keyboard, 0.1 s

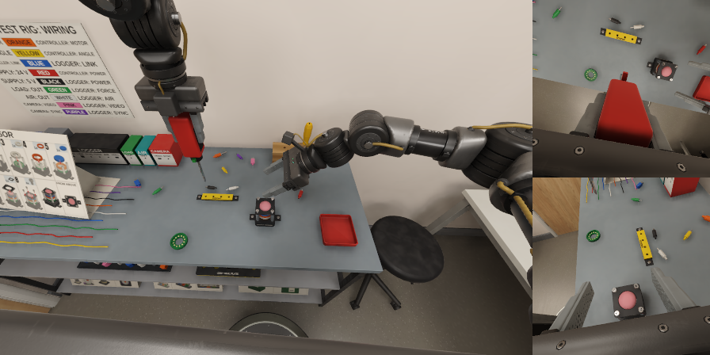R 4 459 373, -76 65 2, 3 0 100, 78. L -171 282 360, 0 100 -1, 100 0 -4, 42. Base. Camera 1519, 0 76 65, 100 0 0

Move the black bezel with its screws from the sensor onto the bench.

R> f5 l4 L> a22 r1 s1 x10
